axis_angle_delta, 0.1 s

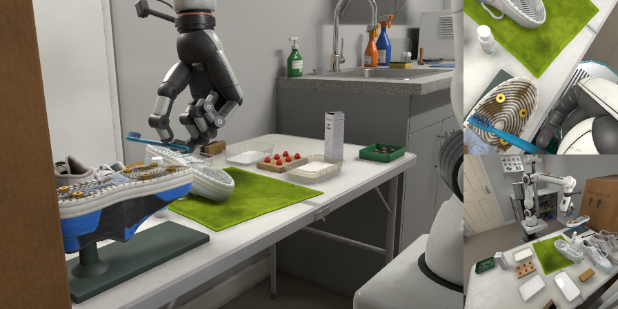R 457 302 903, -3 64 -76, -5 -77 -64, 0, tips 23 52 155, 26 78 158, 9 64 90, -15 61 80, -31 59 73. Base. Camera -112 767 1072, 66 -71 -24, -74 -67 -3

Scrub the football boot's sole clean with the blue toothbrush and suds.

position: -0.2 0.1 0.5; rotation: 1.00 0.03 -0.09 18.1; thumb: 0.2 1.2 -0.6; index: 0.2 -1.2 -0.7; middle: 0.0 0.0 0.1; ring: 0.0 0.0 -0.1; little: 0.1 0.0 0.0
base: 0.0 0.0 0.0
